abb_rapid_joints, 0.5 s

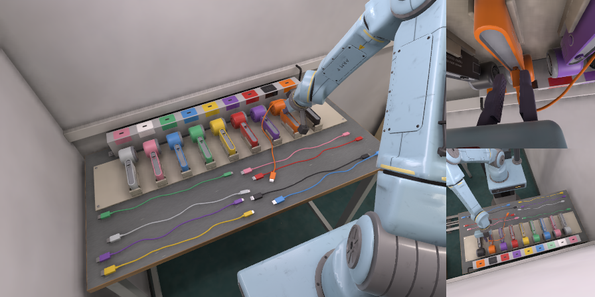R joints 40 45 27 117 23 -12 -44, 596 -155 72, 57 1 -82, -1 100 0, 21. Torso joints 526. Base. Camera 18 260 640, 65 -19 -73, -36 -93 -8
MoveAbsJ [40.1,44.8,26.6,116.5,22.6,-12.3,-43.7], vmax, fine, tool0;
g_MoveTo 20.7;
Set_torso [526.2];
Set_base [0.0,0.0,0.0];

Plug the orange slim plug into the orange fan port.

MoveAbsJ [38.4,38.7,24.3,118.5,23.1,-5.4,-44.2], vmax, fine, tool0;
Set_base [0.0,-0.1,0.0];
